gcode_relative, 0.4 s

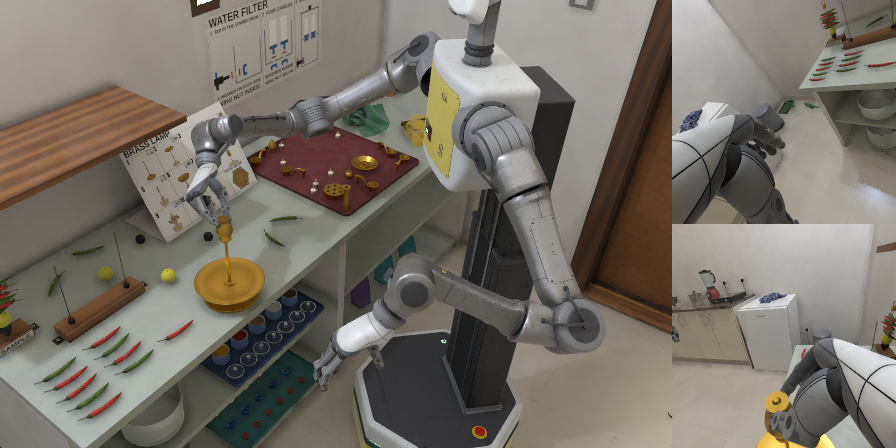R 665 10 252, -44 51 -74, 74 67 2, 8, tips 16 34 133, 17 66 135, 7 49 67, -11 47 60. L 422 501 223, 0 0 -100, -99 -17 0, 104, tips 9 10 133, 25 -112 135, 7 -113 135, -11 -113 131. Base. Camera 601 1301 1189, -14 -79 -60, -99 16 2

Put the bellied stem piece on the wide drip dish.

T1 G91 G1 X0.0 Y-0.1 Z-57.0 A-0.1 B-0.1 C0.1 S0.0
